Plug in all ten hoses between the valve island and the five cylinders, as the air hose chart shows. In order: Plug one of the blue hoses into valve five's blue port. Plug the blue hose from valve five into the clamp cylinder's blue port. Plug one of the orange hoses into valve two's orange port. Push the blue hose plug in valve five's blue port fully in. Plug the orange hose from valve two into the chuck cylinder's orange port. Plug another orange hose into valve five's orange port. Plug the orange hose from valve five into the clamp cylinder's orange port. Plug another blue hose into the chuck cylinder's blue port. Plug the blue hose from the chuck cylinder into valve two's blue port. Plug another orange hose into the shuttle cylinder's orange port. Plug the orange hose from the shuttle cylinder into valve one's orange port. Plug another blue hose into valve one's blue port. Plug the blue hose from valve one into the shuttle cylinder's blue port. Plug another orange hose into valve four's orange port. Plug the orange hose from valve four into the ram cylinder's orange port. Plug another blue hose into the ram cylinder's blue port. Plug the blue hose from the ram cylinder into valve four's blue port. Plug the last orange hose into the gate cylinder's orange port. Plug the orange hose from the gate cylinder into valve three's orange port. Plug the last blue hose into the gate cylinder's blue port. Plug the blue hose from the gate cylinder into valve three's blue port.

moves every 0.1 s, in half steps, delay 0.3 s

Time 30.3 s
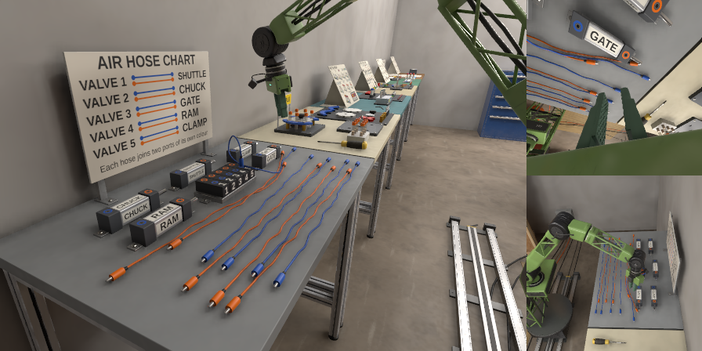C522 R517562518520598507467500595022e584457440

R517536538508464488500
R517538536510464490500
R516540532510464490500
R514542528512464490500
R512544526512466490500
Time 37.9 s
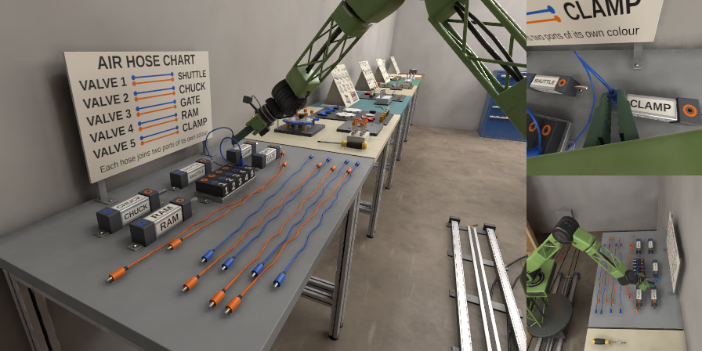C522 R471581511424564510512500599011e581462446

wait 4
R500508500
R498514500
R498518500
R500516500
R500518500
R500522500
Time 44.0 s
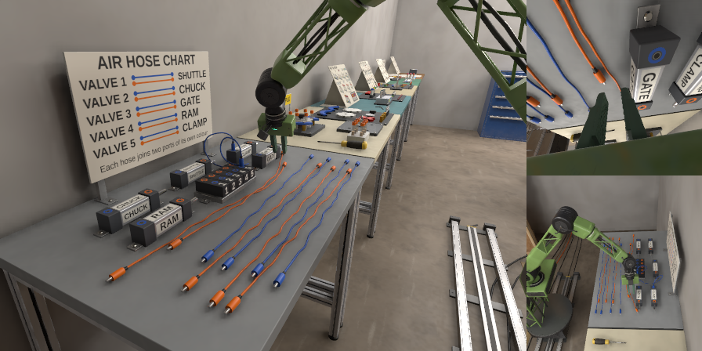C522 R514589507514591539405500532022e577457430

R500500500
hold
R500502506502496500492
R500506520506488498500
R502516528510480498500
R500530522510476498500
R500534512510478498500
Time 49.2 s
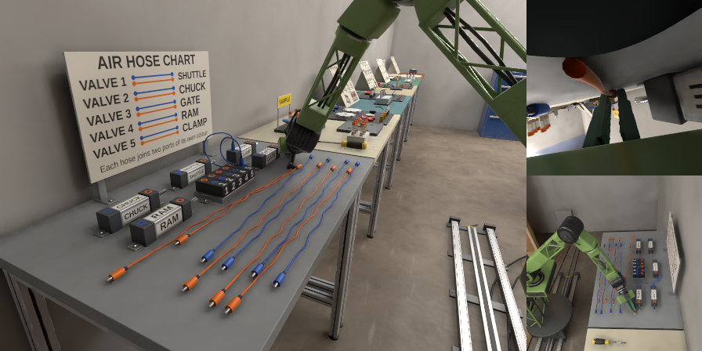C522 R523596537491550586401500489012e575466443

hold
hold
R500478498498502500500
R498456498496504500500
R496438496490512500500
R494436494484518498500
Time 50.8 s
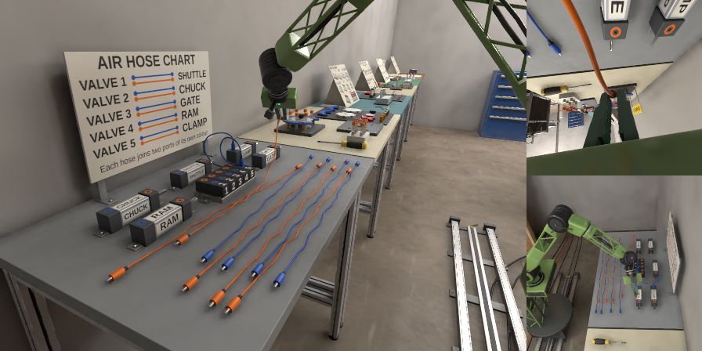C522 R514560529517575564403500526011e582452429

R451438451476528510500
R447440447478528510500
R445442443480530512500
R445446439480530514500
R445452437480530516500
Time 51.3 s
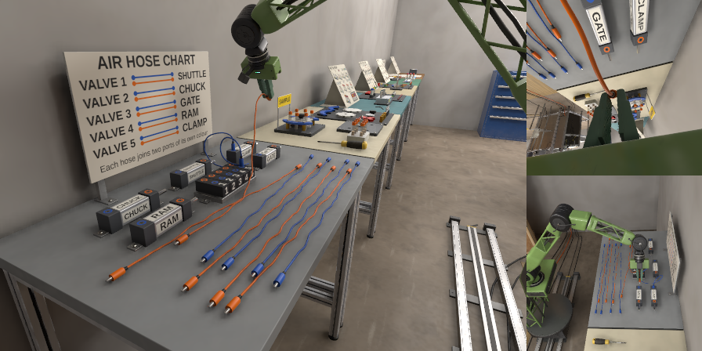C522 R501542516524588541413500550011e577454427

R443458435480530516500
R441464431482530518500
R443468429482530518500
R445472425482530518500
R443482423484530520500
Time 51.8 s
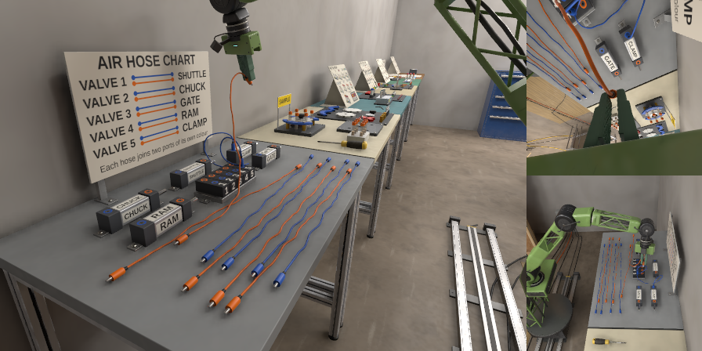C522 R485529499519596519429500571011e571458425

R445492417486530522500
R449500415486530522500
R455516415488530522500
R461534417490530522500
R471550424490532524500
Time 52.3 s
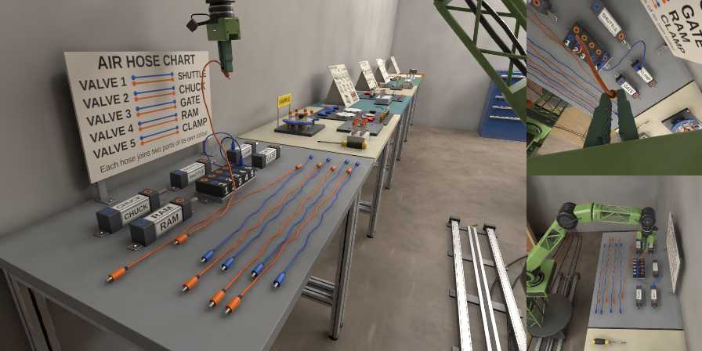C522 R472524480505600503448500585011e569458421

R479566434492532526500
R491578446494530526500
R499586456494530524500
R502594468496530524500
R504596478498530526500
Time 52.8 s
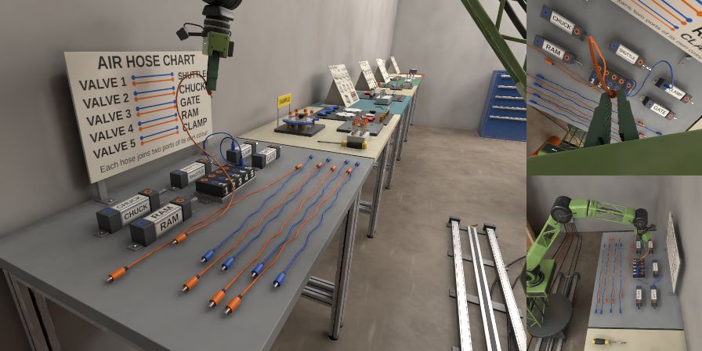C522 R463538458481598495475500597011e576449410

R506596484500530526500
R504598490500530524500
R502602494500526522500
R500600498502522520500
R498582500502514512500
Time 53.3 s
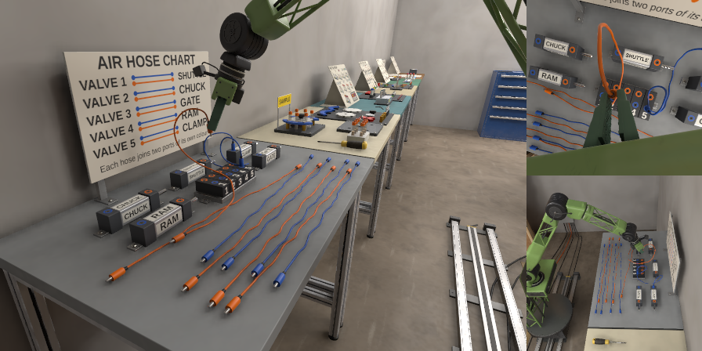C522 R463560452461592500499500600011e579446407

R498562500
R498538502
R498518502
R500504500
hold
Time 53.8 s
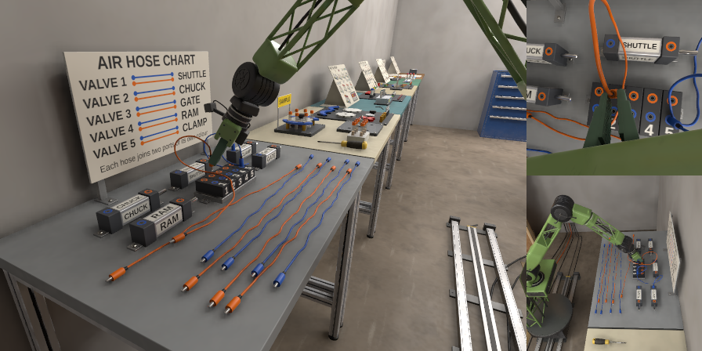C522 R463581452451587506513500599011e573450409

hold
hold
hold
hold
hold
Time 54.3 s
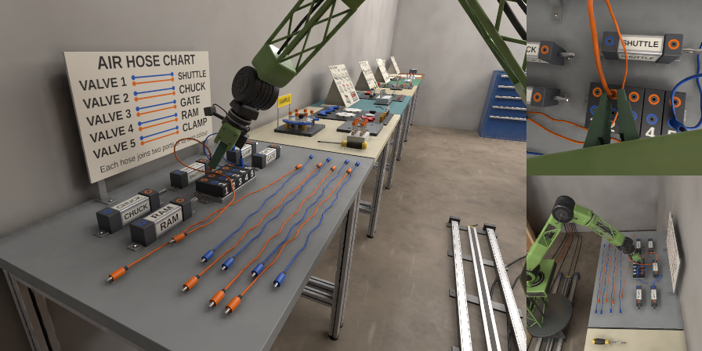C522 R463582452451587506513500599011e572451410

R500506498
R500512498
R500516498
R502516500
R500518500
R500522500
R500526500
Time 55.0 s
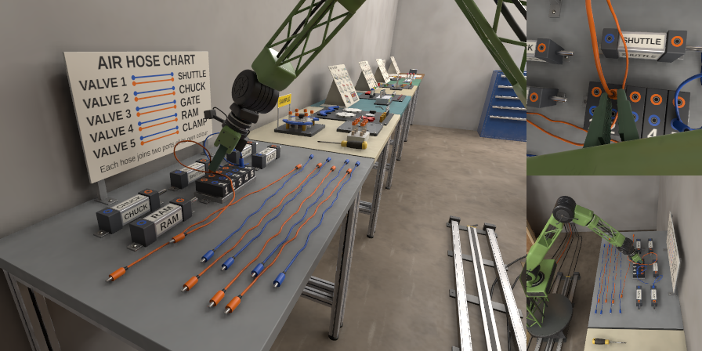C522 R463585451451587506513500599011e571452410

R498526500
R498526500
R500514500500500498500
R500508500
R500500500
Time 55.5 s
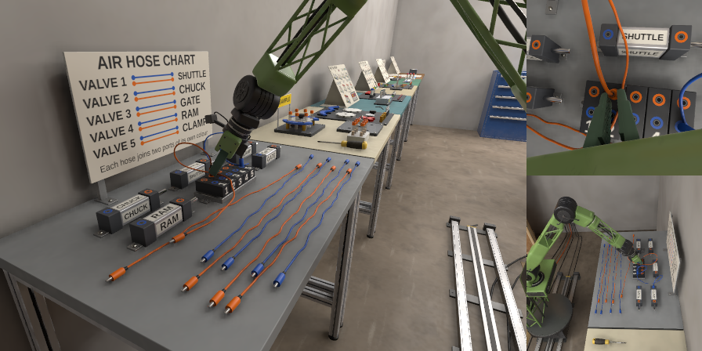C522 R463587452450586507513500599011e570453411

R500498500
hold
hold
R500498500500500500510
R500498500500500500508
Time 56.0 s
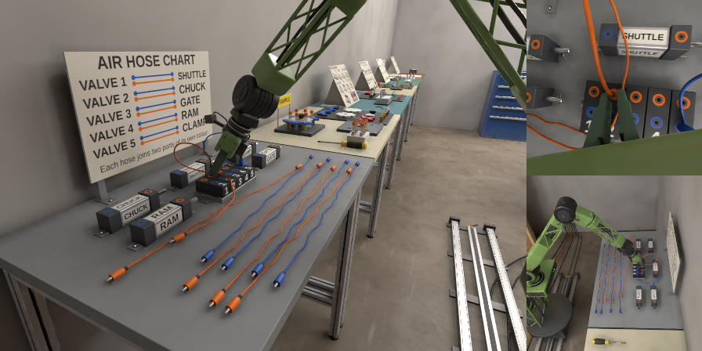C522 R463587452451587507513500599011e570453411

hold
hold
R504496500
R508486498
R522466500
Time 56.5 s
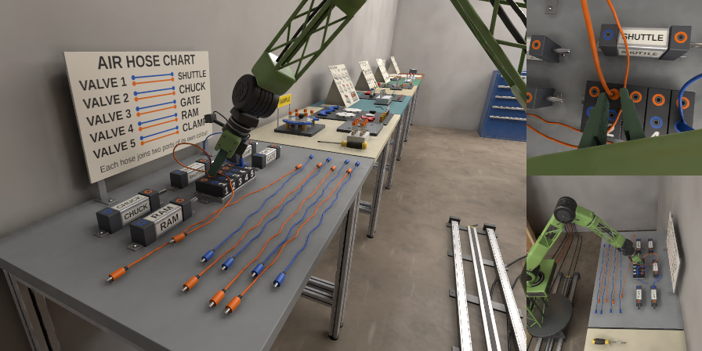C522 R463587452451587506513500599019e570453411

R538444503
R558432515
R574436531
R581458553
R579486571
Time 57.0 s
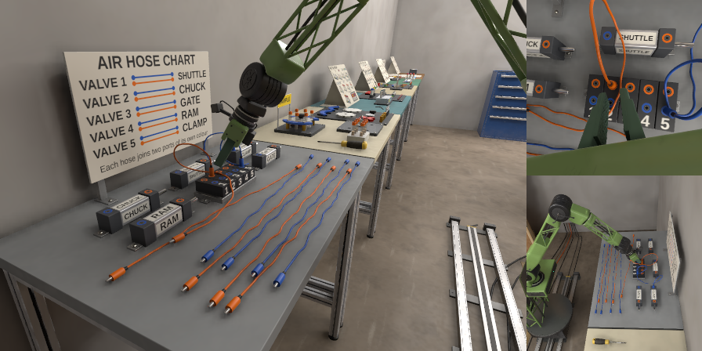C522 R471576453451587507513500599019e580446409

R559518571
R529538554500500500500
R506540530
R496532512500500500500
R496516504
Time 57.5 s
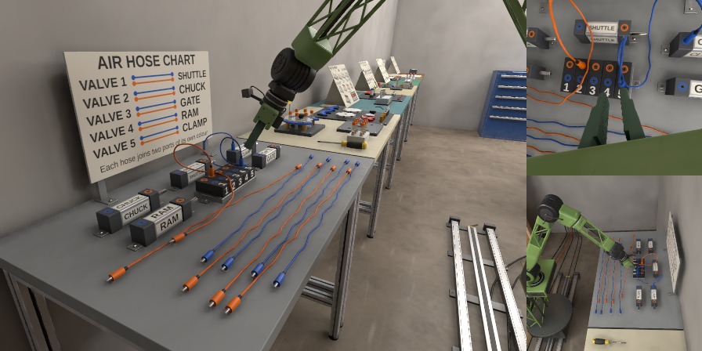C522 R487574468450587506513500599019e590442416

hold
hold
hold
R488514500
R480530502
R478534504
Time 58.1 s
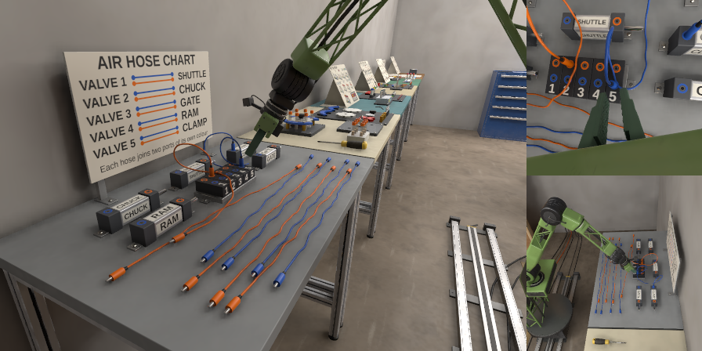C522 R486579470450587506512500599019e587445418

R486524502
R490514500
R492512500
R496506500
hold
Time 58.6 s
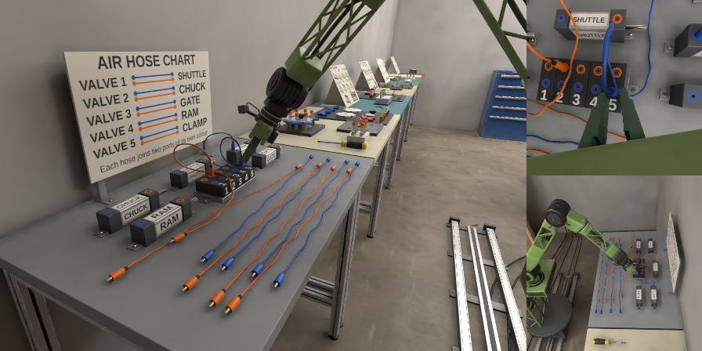C522 R483585470450587506513500599019e582449421

R500500500
R500500500500500500481
hold
R500500500
hold
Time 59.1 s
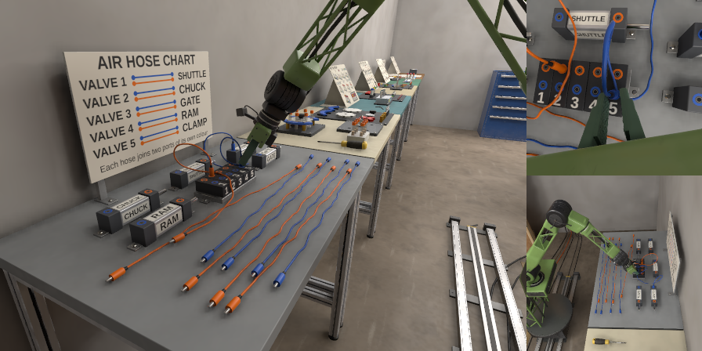C522 R482586470450587506513500599018e581449421

hold
hold
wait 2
R500494500
R500486500
R500484500
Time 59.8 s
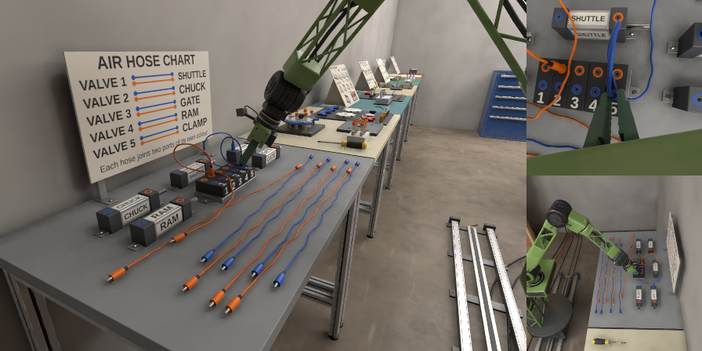C522 R482586470450587506513500599011e581449421

R500486500
R500498502
R500500506
R502500516
R502502528
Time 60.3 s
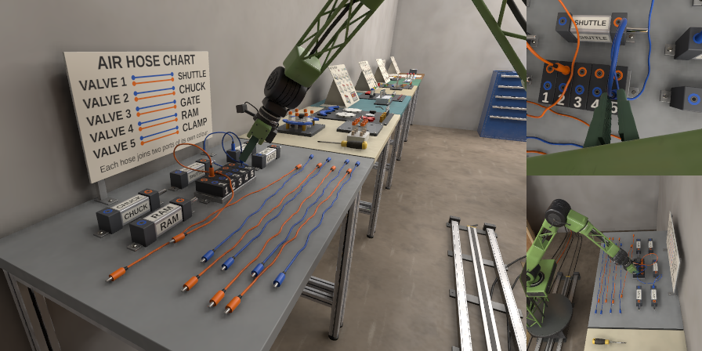C522 R482584470450587506513500599011e582448420

R502504534
R502502532
R500500518
R500498502
R498496482
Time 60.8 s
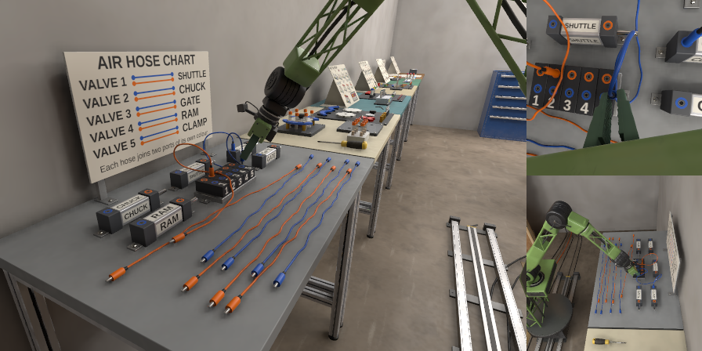C522 R482584477450587506513500599011e582450424

R498496468
R499496464
R500500472
R500500484
hold
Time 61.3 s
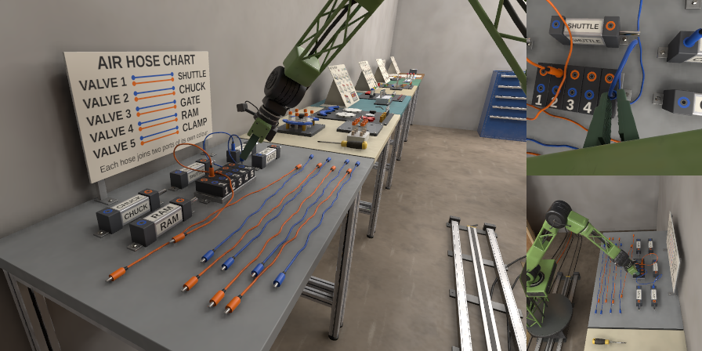C522 R482583473450587506513500599011e582449423

R500500498
hold
R500502500
R500506500
R500512500
R498518500
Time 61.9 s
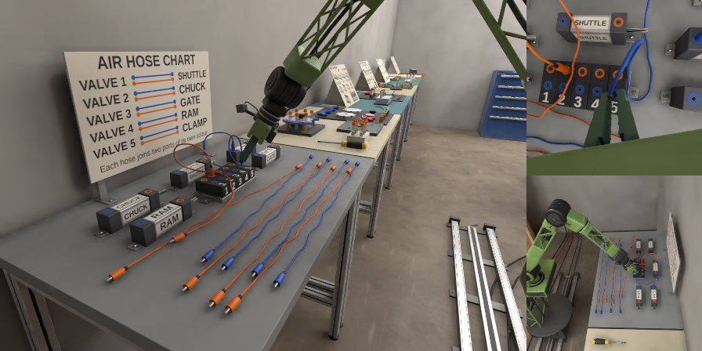C522 R482584470450587506513500599011e583448420

R500522500
R498524500
R498526500
R498524500498500498500
hold
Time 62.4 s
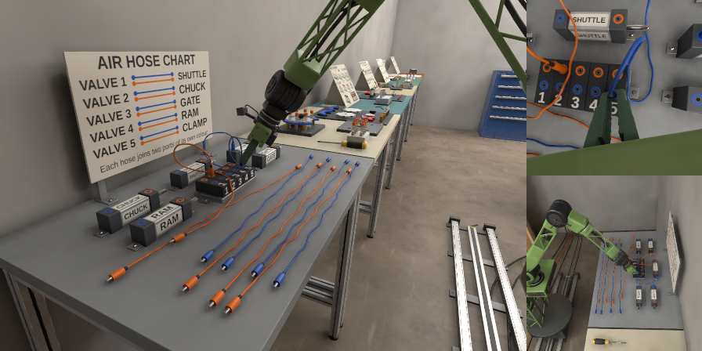C522 R482586470449586507513500599011e581449421

R500506500
R502498498
hold
hold
R500506500
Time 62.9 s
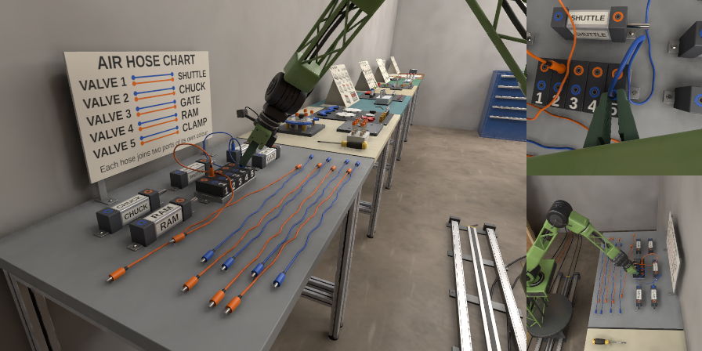C522 R482587470450586506513500599011e581450421

R500514500
R500516500
hold
R500508498
R500502498
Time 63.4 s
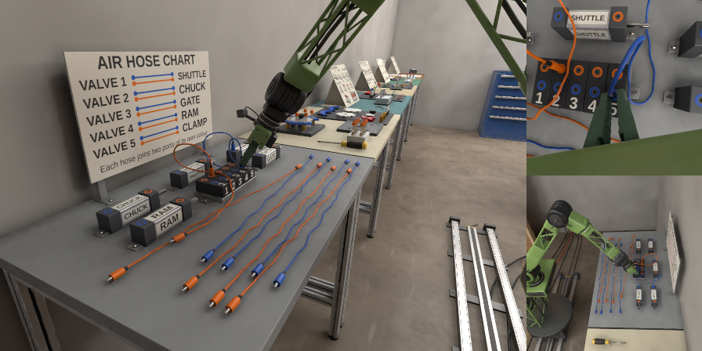C522 R482587470449586506512500599011e581450422

hold
R500500500
hold
hold
R500500498500500500510
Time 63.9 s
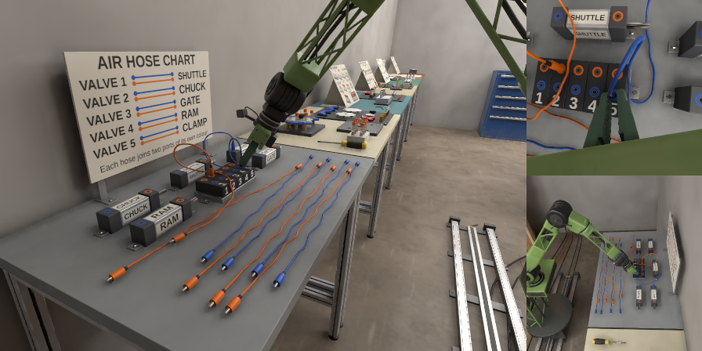C522 R482587470450586506513500599011e581450421

R500500498500500500508
hold
hold
R504494500
R510484500
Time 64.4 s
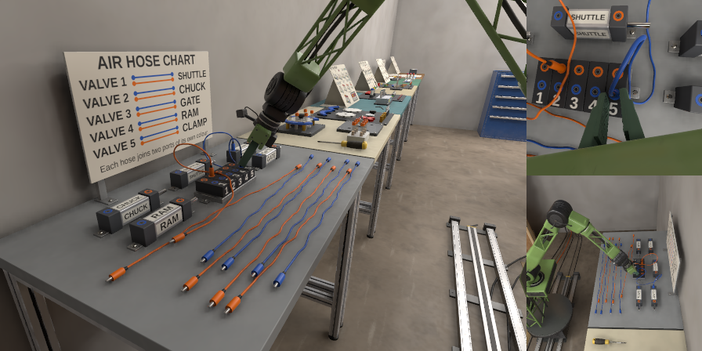C522 R482587470450586506513500599019e581450421

R518464498
R524440494
R526432490500504496500
R520446490498512492500
R512462492496518488500
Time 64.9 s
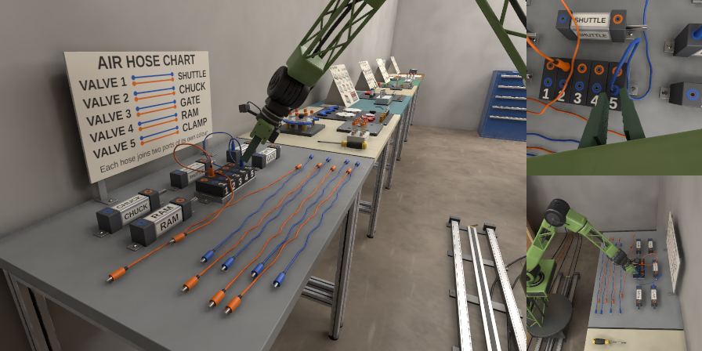C522 R485580470450586506513500599019e586445419

R512464492496520488503
R514460486496522486500
R512460482496526486500
R508456478496528484500
R508452468494530482500
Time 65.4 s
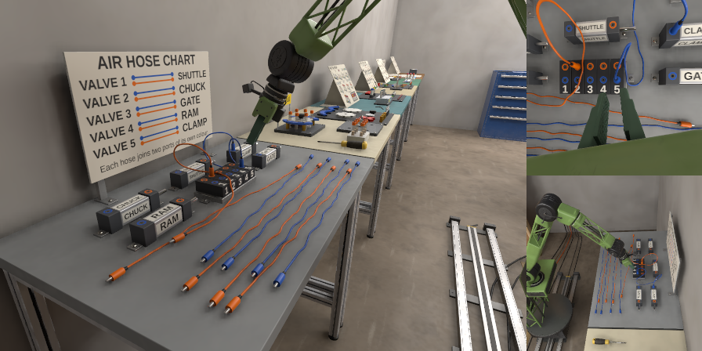C522 R490567467460591510528501596022e593439411

R505454460492532482500
R497462452490534482500
R491472446488534484500
R485480442488532484500
R481488442486532484500
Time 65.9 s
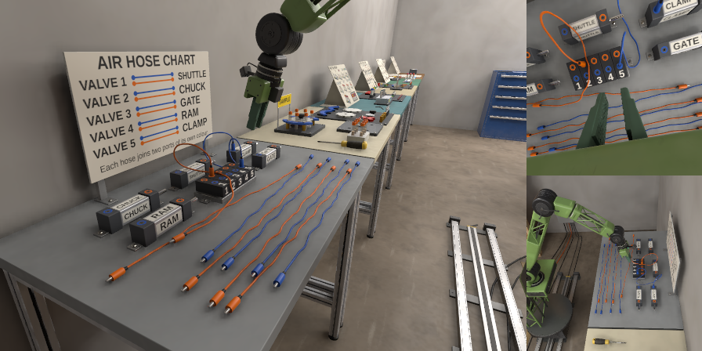C522 R491555458478597514553500585022e593436403

R477496440486532484500
R475502440484532486500
R475506440484532488500
R473512442484532488500
R471514442482532490500
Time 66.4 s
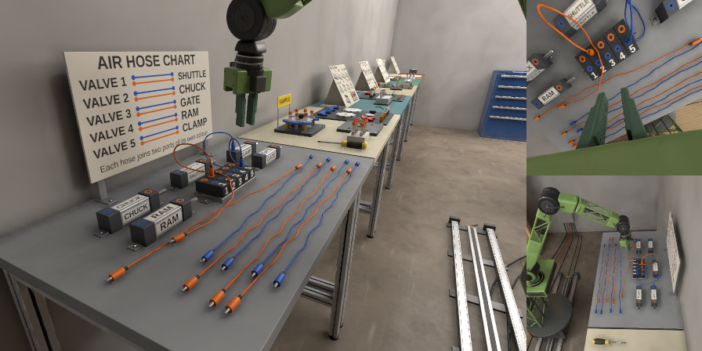C522 R487553443494600507574500567022e587438398

R471518444482532492500
R473520444482532492500
R471524446480532492500
R471526448480534494500
R471530448480534496500
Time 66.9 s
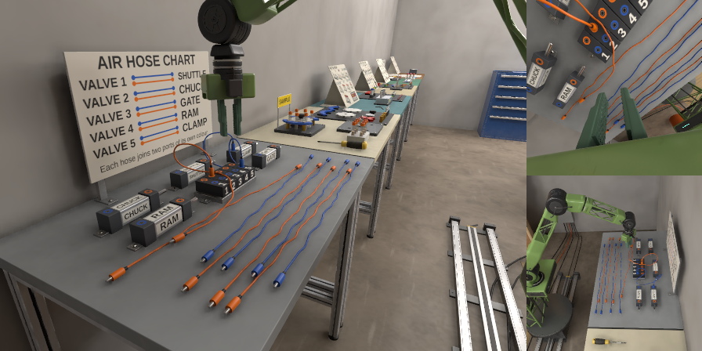C522 R479556428503600493591500542022e577444397

R471530448480532496500
R473532450480532498500
R473536452480532500500
R475536454480532502500
R475542458478532502500
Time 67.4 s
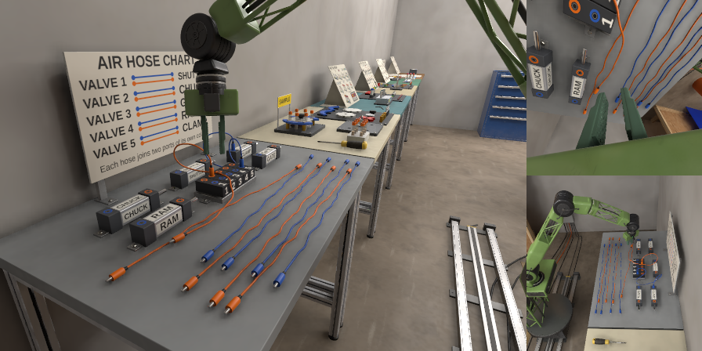C522 R471563414504597474599500513022e568450397

R475546460478532502500
R477546462480534504500
R480552466482534506500
R484554470482532506500
R486550480482528506500
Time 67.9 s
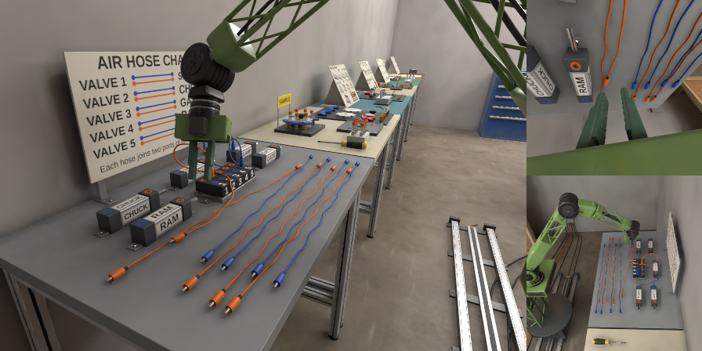C522 R464574402493590457598500483022e562455398

R490540486486524506500
R496526492492516504500
R498514496496508504500
R498506500
hold
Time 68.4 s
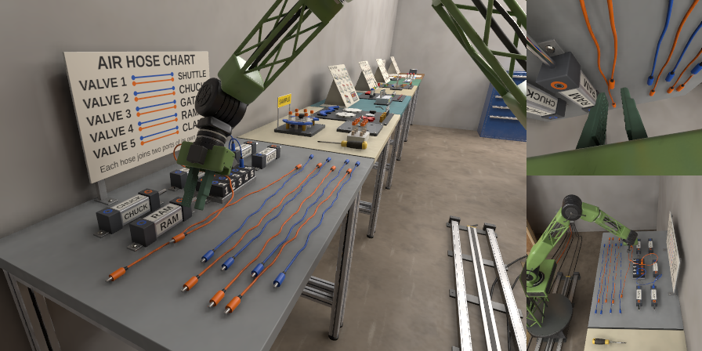C522 R461587395476582448590499457022e558459400

R500502498
hold
R500500500500500500495
R498502496494504502500
R492502488486510506500
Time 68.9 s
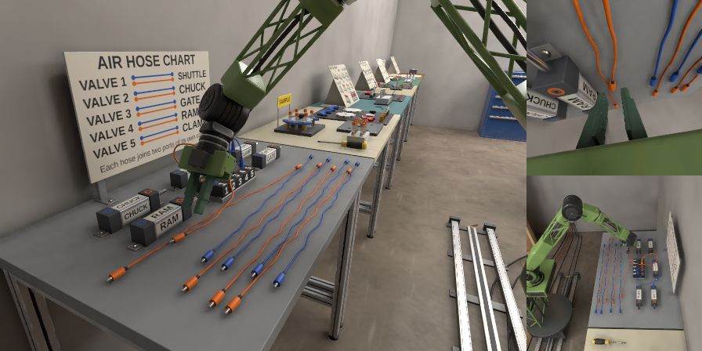C522 R461588395474581448590500456022e558459400

R486504480480514510500
R484504478478516514500
R484506478476516516500
R484506478476516518500
R482508480476516518500
